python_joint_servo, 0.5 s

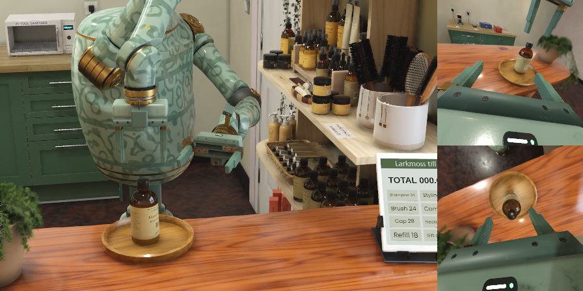R joints 144 -2 118 116 26 63 144, 279 -505 196, 0 -2 -100, 91 41 0, 76. L joints 54 -11 -78 77 -114 20 -28, 347 -336 126, 4 -99 -14, -100 -4 0, 109. Torso joints 499. Camera 930 -1665 698, -36 87 -34, 93 38 0
right.servo_j([2.512, -0.035, 2.053, 2.016, 0.448, 1.103, 2.519])
right.gripper.move(0.076)
left.servo_j([0.941, -0.200, -1.360, 1.338, -1.981, 0.344, -0.484])
left.gripper.move(0.109)
torso.move(0.499)

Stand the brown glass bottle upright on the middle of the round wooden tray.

right.servo_j([2.593, -0.141, 2.023, 2.088, 0.364, 1.182, 2.524])
right.gripper.move(0.110)
left.servo_j([0.941, -0.201, -1.361, 1.335, -1.977, 0.343, -0.487])
